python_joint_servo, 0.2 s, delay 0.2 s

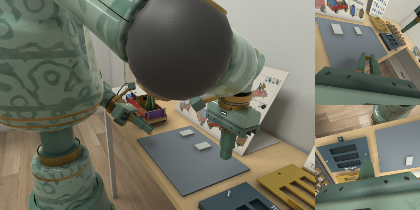R joints 47 57 -69 105 92 -96 65, 387 -307 141, -2 -1 -100, -18 98 -1, 0. L joints 10 27 -79 104 -34 -43 -75, 281 -35 81, 66 -60 -46, -48 -80 36, 13. Torso joints 465. Base. Camera 95 -680 450, 29 87 -39, 95 -32 0
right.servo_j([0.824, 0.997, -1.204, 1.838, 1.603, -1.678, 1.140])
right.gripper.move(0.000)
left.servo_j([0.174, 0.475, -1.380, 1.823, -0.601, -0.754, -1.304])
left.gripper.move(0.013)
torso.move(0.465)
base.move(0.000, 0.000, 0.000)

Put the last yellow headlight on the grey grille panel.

left.servo_j([-0.138, 0.764, -1.092, 2.063, -0.853, -0.646, -0.786])
left.gripper.move(0.000)
